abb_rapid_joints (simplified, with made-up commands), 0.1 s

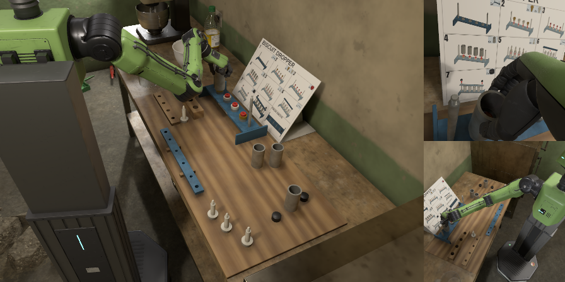R joints 18 40 85 -96 101, 492 -544 173, 27 -7 -96, -28 -96 -1, 40, tips 15 20 124, 24 74 125, 6 74 125, -10 43 56. Torso joints 887. Base. Camera -852 -383 969, 74 -7 -66, -9 -100 0
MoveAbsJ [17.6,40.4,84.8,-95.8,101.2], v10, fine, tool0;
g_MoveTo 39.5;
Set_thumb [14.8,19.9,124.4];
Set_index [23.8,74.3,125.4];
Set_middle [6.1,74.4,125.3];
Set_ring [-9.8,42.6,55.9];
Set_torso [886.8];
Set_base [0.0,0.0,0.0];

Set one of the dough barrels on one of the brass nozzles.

MoveAbsJ [17.0,40.3,84.4,-94.3,100.9], v60, fine, tool0;
g_MoveTo 24.3;
Set_thumb [15.9,33.7,121.7];
Set_index [23.4,68.4,124.4];
Set_middle [6.0,66.9,123.2];
Set_ring [-9.8,42.1,56.1];
